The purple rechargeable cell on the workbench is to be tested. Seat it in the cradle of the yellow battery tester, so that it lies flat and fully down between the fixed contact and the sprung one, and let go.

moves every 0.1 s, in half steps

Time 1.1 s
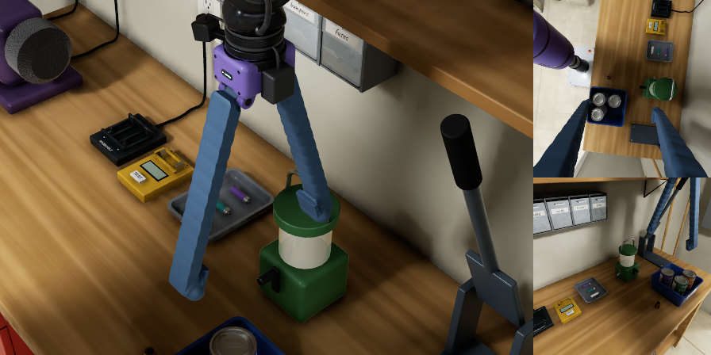C542 R498714450500600500576500565190e396579430

R500498500500500500476
R492502505501500498500
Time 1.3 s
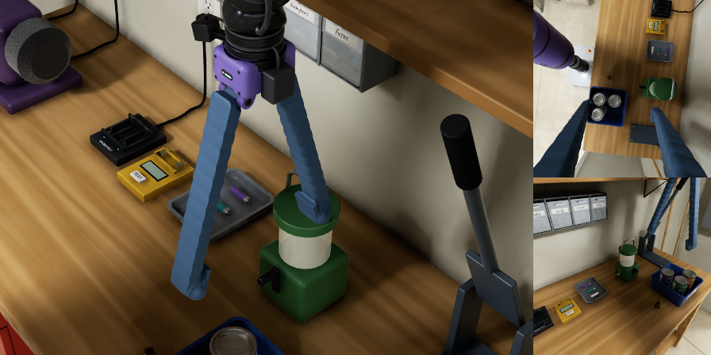C542 R498714450500600500576500565185e396579430

R479512511503500497460
R458524527507500494477
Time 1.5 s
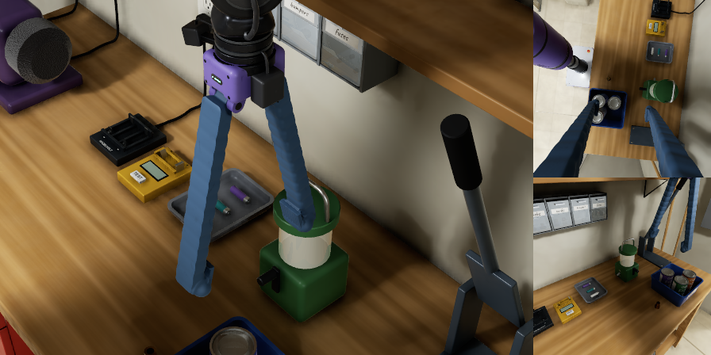C542 R495716452502600502576498565143e394578430

R443540545507500492469
R435550561508500490500
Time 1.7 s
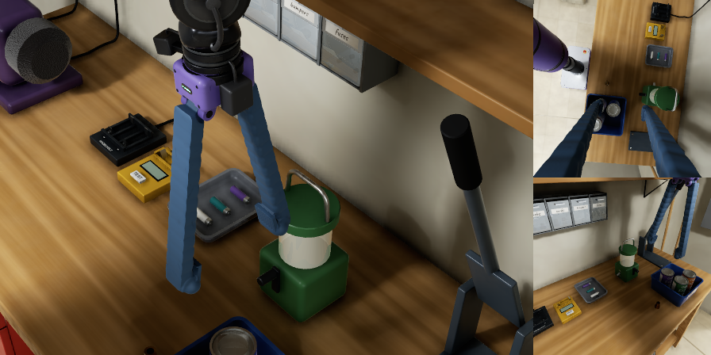C542 R488722458505600504576493565119e388575430

R438556575510500489468
R448556583512500490500
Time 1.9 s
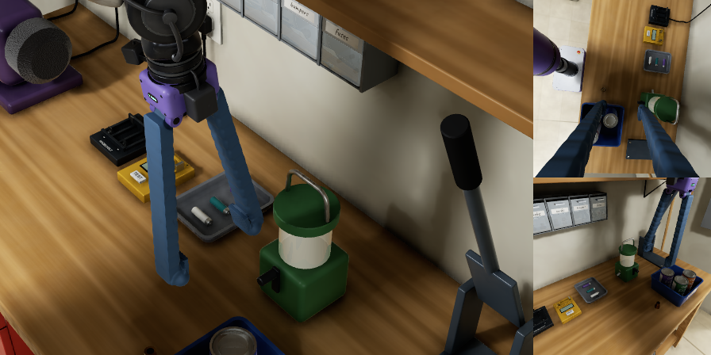C542 R481728467510599508575487564095e381572431

R461556590512500490468
R471556596512500491500
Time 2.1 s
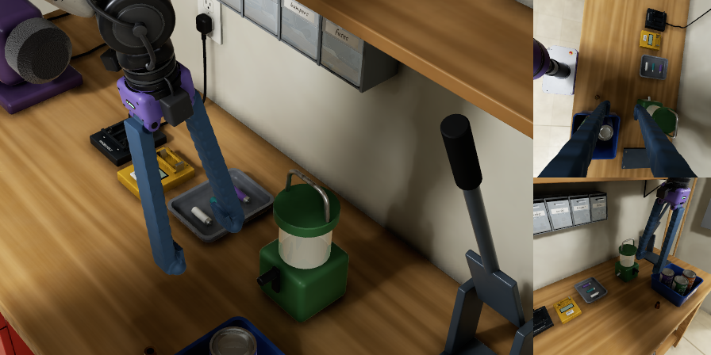C542 R477735477514598511575482564071e378571434

R479552599511498493469
R488550602511498493500
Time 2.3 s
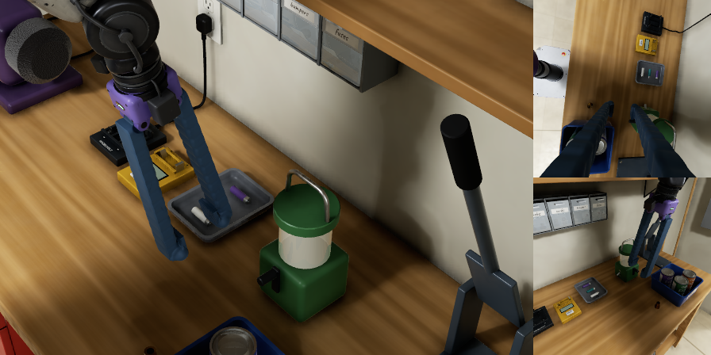C542 R475741488517597514574478564048e378572437

R498550606508500495500
R504548606508500495500
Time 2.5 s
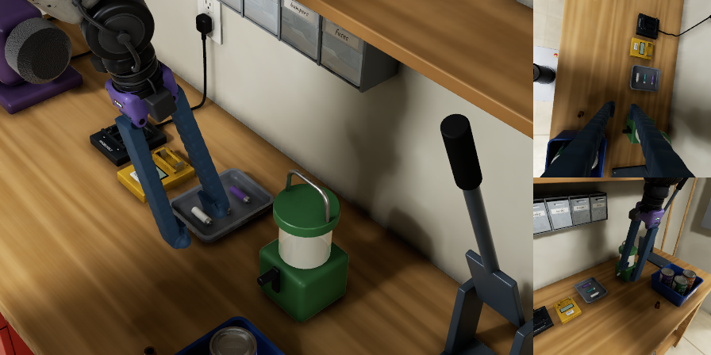C542 R475747499519597516574475563048e381574443

R510548606508498495500
R515546605508498495500
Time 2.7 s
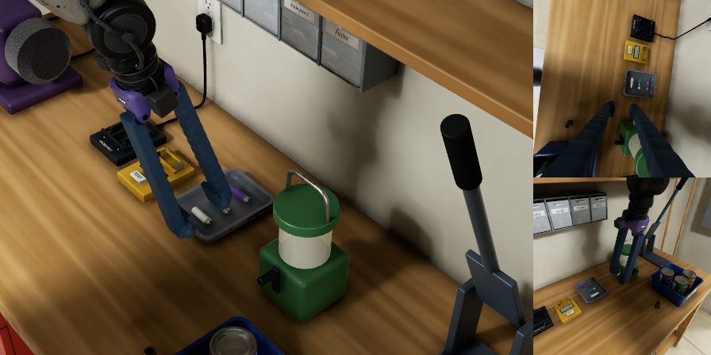C542 R476752511521596518573472563048e385577449

R520546608508500496500
R525546607508500496500
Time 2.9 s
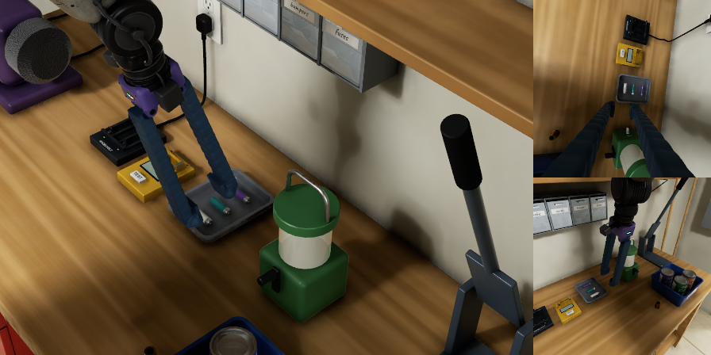C542 R478757523522596519573471562048e389581457

R528544604
R531544601
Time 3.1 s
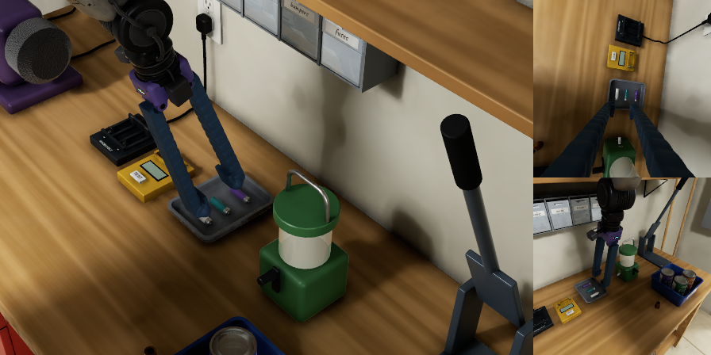C542 R481762534523595519572470562048e394586464

R536546600
R535544591
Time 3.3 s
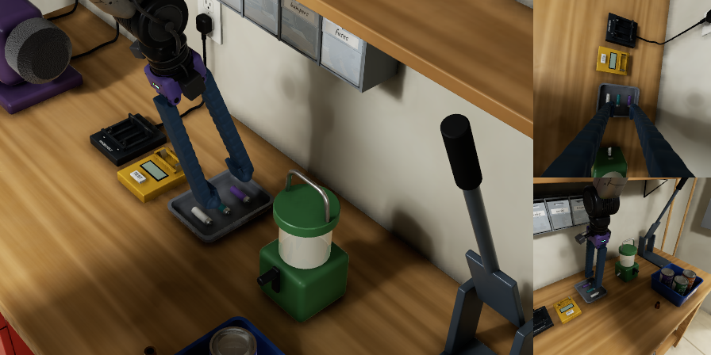C542 R485768544523595519573470562048e399592472

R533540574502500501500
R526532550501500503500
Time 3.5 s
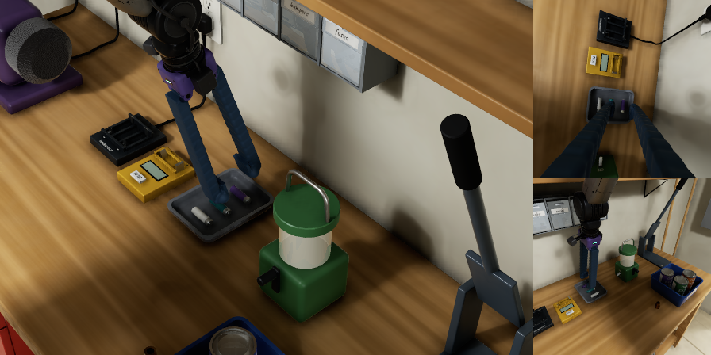C542 R488772552521596518573472562048e403598478

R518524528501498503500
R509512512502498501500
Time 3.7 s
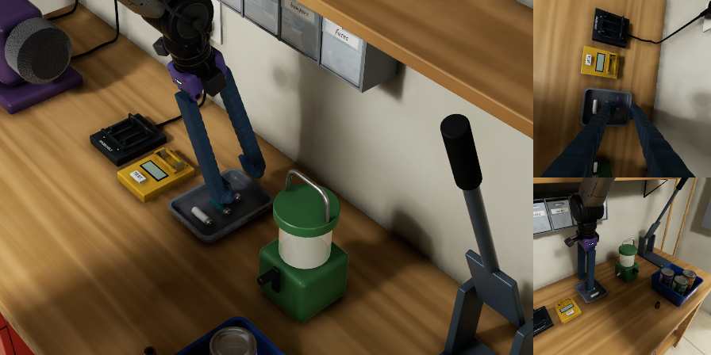C542 R489774554520596518573473563048e406602481

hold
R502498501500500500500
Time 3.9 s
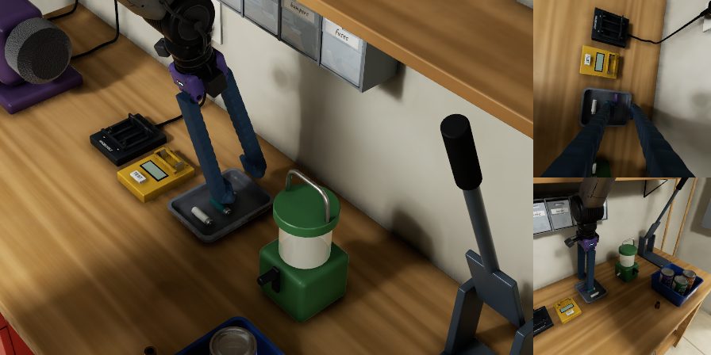C542 R490775554520596519573473563048e406603482

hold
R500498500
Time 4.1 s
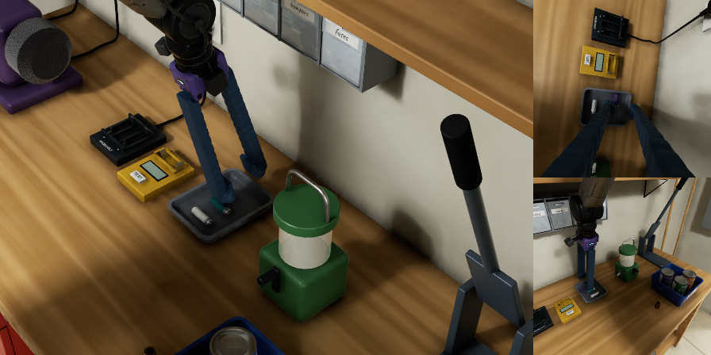C542 R490775554520596518573473563048e406603482

R500500500501500498467
R492500499497500503500
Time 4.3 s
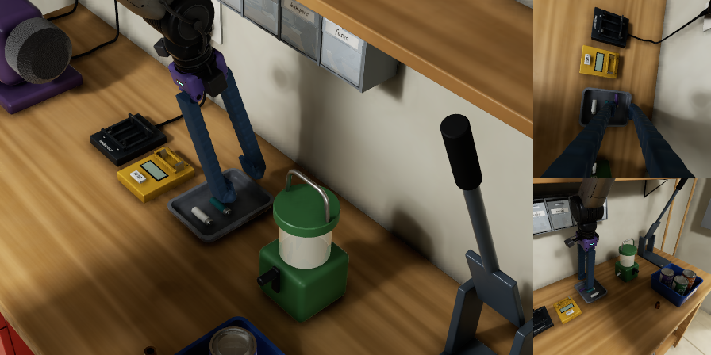C542 R490775554520596518573473563033e406603482

R481502499490500511500
R478508501486500514500
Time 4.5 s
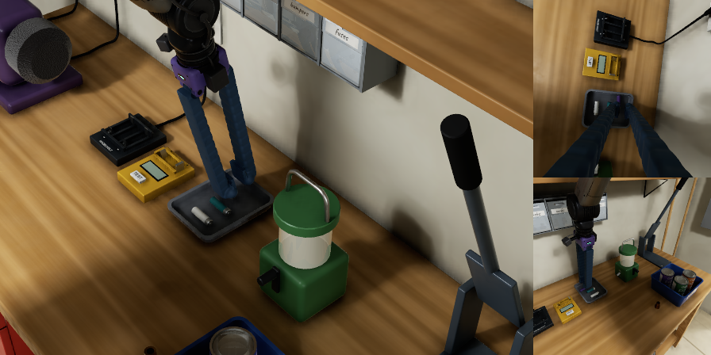C542 R488775554517597515574478564015e407605484

R483512500486500514500
R488516498488500515500
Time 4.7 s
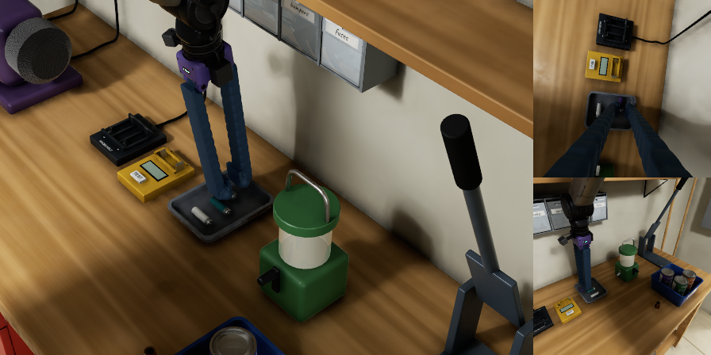C542 R486777554510599509575487565015e409608487

R496522501489500513506
R495518496493500508500
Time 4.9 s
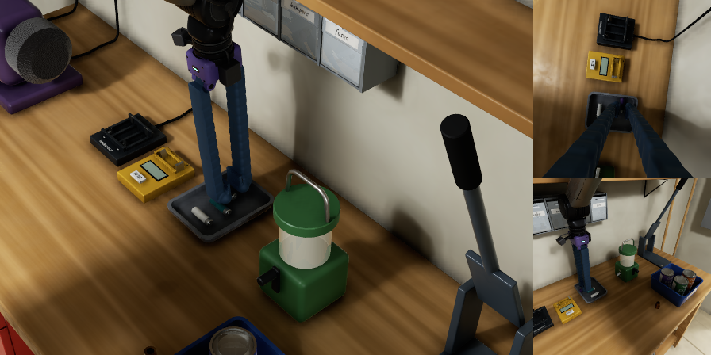C542 R485780554505600504575493565021e412613490

R489506490496502505500
R490498492499500502500
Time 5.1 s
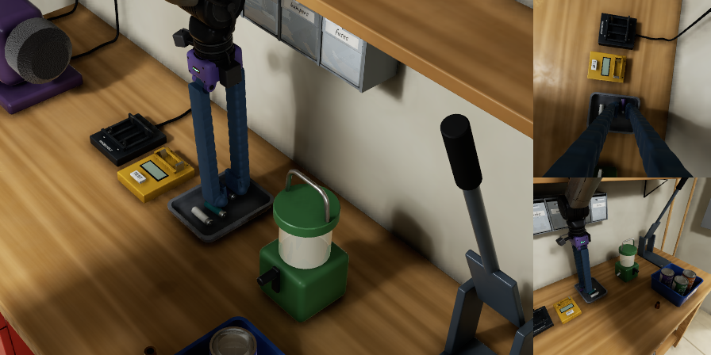C542 R484780553504600503576495565021e413615490

R496498505500494500500
R497498514501488498500
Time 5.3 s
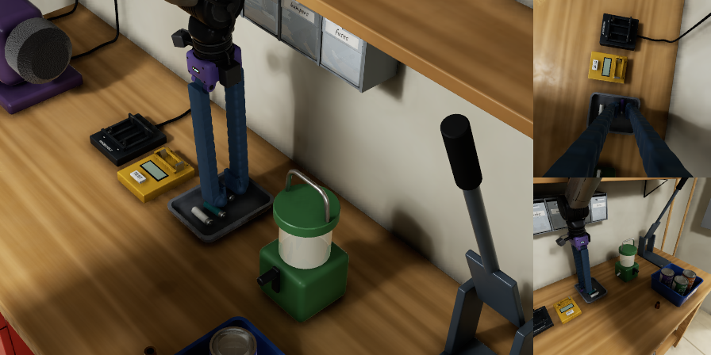C542 R484780554504600504574495567021e413615491

R498496516501488496494
R498502512500490500500
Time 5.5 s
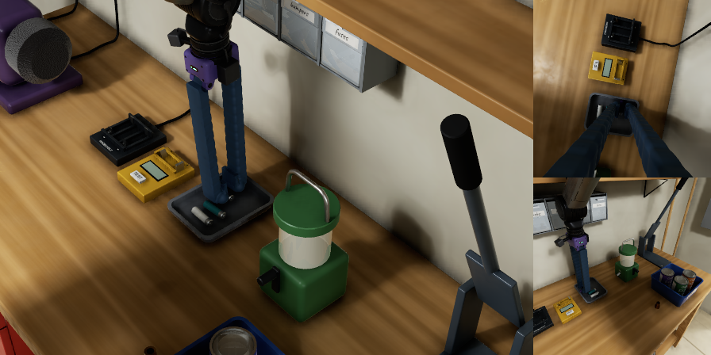C542 R483780556505600504571493571015e412615491

R498510506
R502512501499500504500
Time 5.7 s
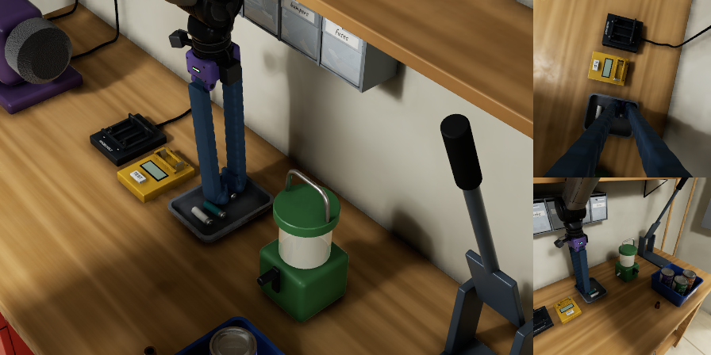C542 R483782556504600504570495571015e413616492

R501506498499500502492
R500508500
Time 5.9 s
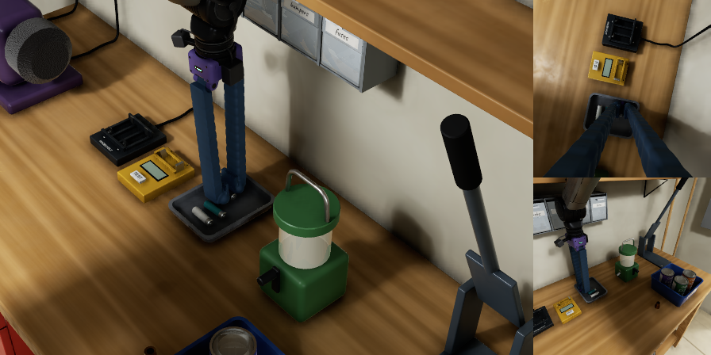C542 R483782556503600503570496572011e413617492

hold
hold
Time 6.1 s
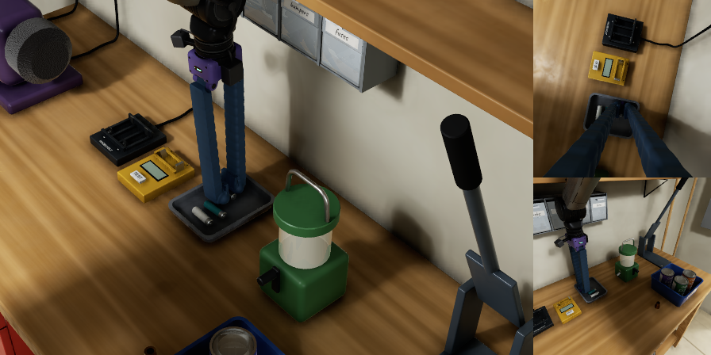C542 R483782556503600503570495572011e413617492

R499496502504500495500
R499482502510500489500
